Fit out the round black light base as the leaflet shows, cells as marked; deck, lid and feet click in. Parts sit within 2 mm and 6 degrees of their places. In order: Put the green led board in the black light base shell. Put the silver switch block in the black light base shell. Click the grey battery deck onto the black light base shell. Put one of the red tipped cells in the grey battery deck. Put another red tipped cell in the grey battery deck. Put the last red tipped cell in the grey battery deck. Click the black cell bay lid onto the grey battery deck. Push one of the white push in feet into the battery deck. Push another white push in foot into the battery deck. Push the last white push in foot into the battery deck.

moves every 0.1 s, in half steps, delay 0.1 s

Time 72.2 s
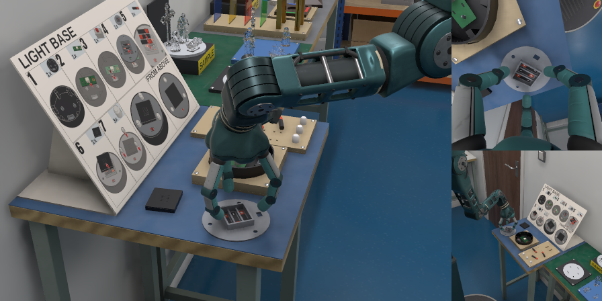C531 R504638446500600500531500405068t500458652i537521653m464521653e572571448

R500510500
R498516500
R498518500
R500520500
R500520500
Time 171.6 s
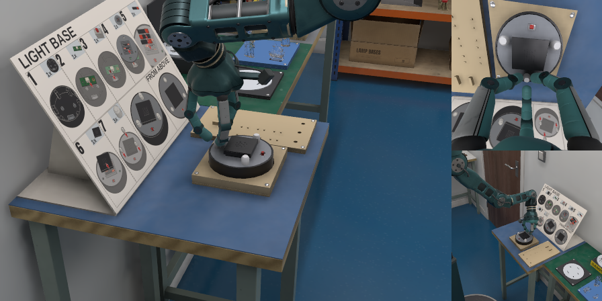C531 R495631489502600499434501425017t500484653i514508652m485509652e545556465

hold
hold
hold
Rt500506500i496498500m504498500
hold
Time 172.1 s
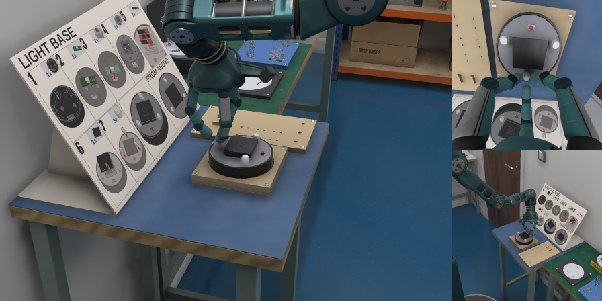C531 R495630489500600500434500425017t500484653i515508652m485509652e547558465

Rt500506499i496498500m504498500
Rt500506500i496498500m505497500
Rt500505500i496498500
Rt500505500i496498500m505497500
Ri496497500m505497500
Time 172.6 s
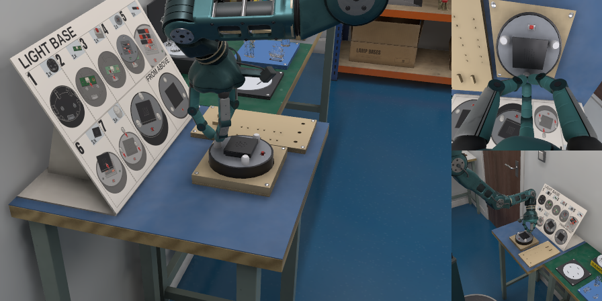C531 R495630489500600500434500425003t500493653i509505653m491505653e547558465

Ri495497499
R500502500t500506497i494497497m506497496
R500508500m506496496
R500514498i494497497
R500518498
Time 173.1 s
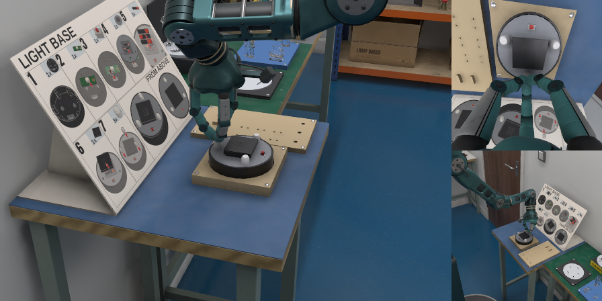C531 R495630489500600500434500425000t500493653i507504653m493504653e547557465

R501520498t500509496i490494494m510494494
R501528498t500514493i485491490m515491490
R500532498t500509496i491495495m510494494
R500534498i492495495m509495495
R500536500
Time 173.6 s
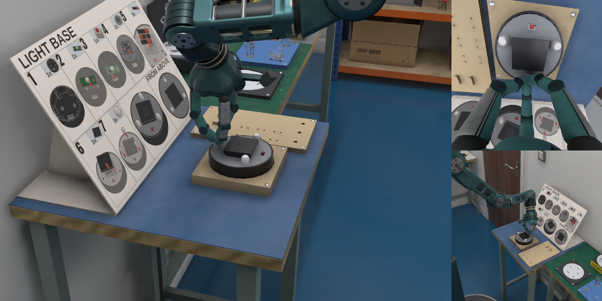C531 R495631489500600500434500425000t500494653i507504653m493504653e545556465

R498536500t500508497
hold
R500536498
hold
hold
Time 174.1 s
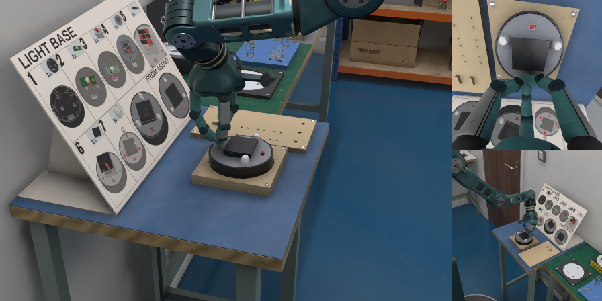C531 R495632489500600500434500425000t500494653i508504652m493504653e544555465

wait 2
R500532498
R500524498
R500512498
R500498498
R500486498i491495495
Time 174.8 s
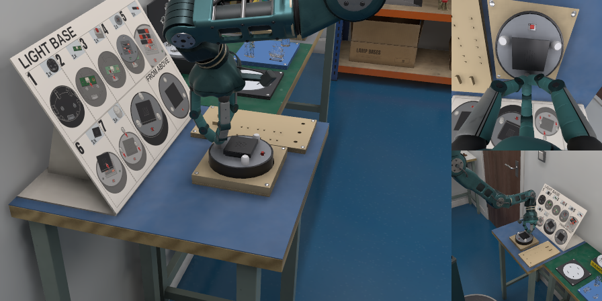C531 R495631489500600500434500425000t500494653i508504652m493504653e546557465

R500480500t500509495i490494495m511494494
R502482500t500510495i489494494m512493493
R504490499500500502500t500511494i488493493m513493492
Ri487492492m514492492
Rt500512493i486492491m515492490
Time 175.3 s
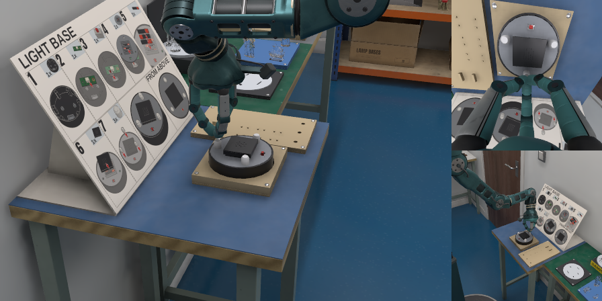C531 R495628488500600500434500425000t500494653i507504653m493504653e548558465

Rt500513493i485491491m516491490
Rt500511494i488493493m513493492
Rt500504497i496498497m505497497
R500494500t500501498i499499498m502499498
R500482502t500487500i510506500m490506500
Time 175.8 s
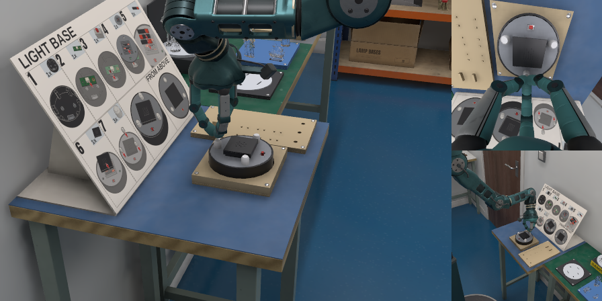C531 R495628488500600500434500425000t500494653i507504653m493504653e548558464

R502470510t500473500i522513501m477513500
R508460523500498502500t500470500i525515501m474515500
R517460535501496504500i519511500
R527472543
R533486539m497502500
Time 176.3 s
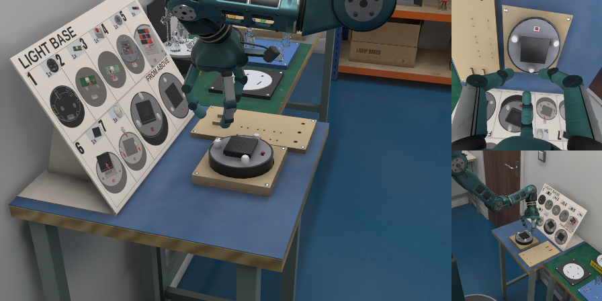C531 R497620492498600500435499424054t500464653i530517653m470518653e551560466

R531496525499504496500i501500500
R523502511
Rt500501500
hold
R500500500
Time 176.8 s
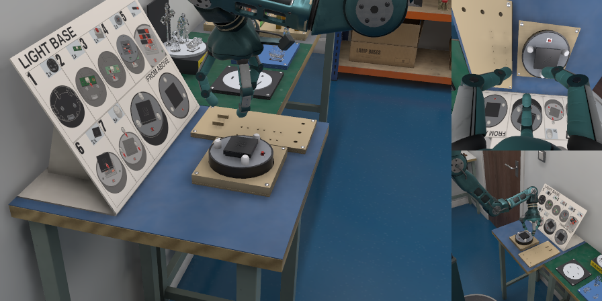C531 R503619498499600500434499425061t500461653i533519653m466519653e556563468

R500500500500500498500
hold
hold
R500500500
hold
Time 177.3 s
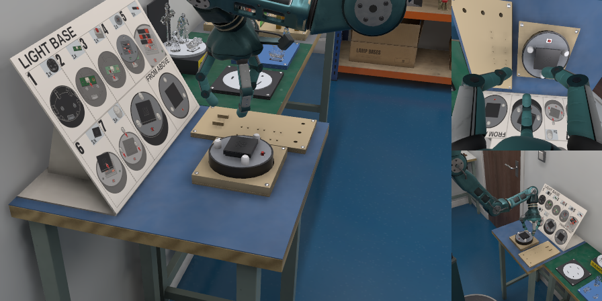C531 R503619498500600500434500425060t500462653i533519653m466519653e555563468

hold
hold
hold
hold
hold
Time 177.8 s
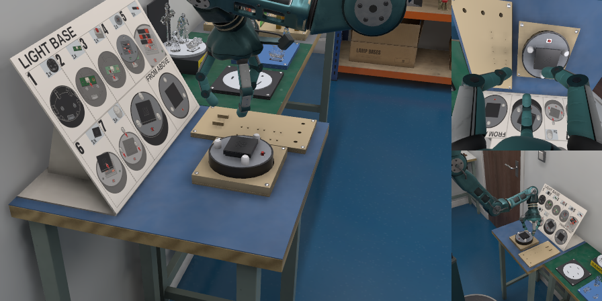C531 R503619498500600500434500425060t500462653i533519653m466519653e555563468

hold
hold
hold
hold
hold
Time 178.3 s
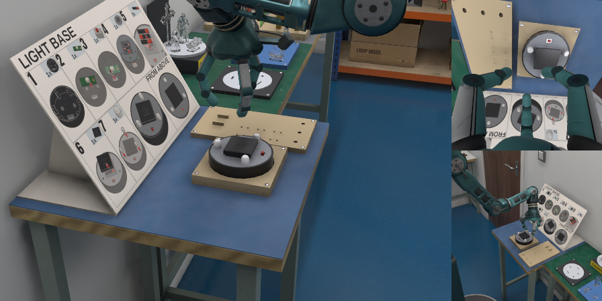C531 R503619498500600500434500425060t500462653i533519653m466519653e555563468

done
